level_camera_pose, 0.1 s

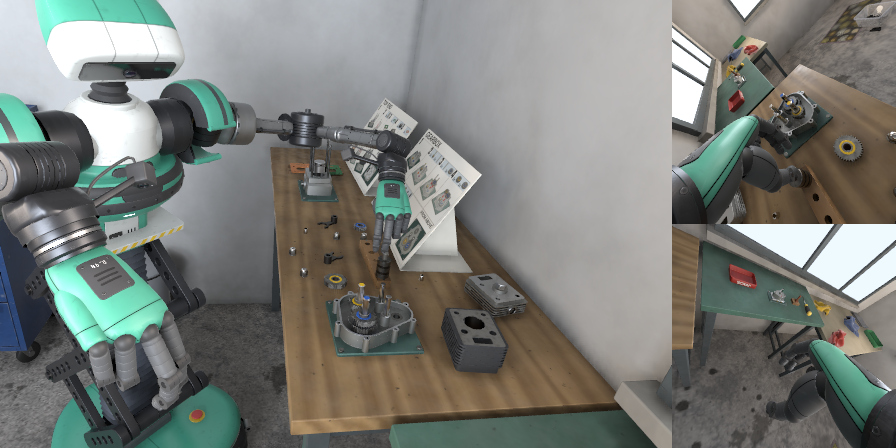R -164 351 345, 0 100 1, 86 1 -52, 58, tips 15 10 125, 24 83 125, 6 84 126, -10 40 66, -22 39 59. L 140 457 882, 0 100 0, 0 0 100, 25, tips 15 -27 124, 24 -67 125, 6 -67 125, -9 -40 66, -21 -39 59. Base. Camera 574, 4 43 90, 100 -10 0
R459588336500600501586501448058t500500500i500500500m500500500r500500500l500500500 L535614470500600500500500600025t500500500i500500500m500500500r500500500l500500500 B500500500

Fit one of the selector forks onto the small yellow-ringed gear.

L538615484500600500486500599026t500501500
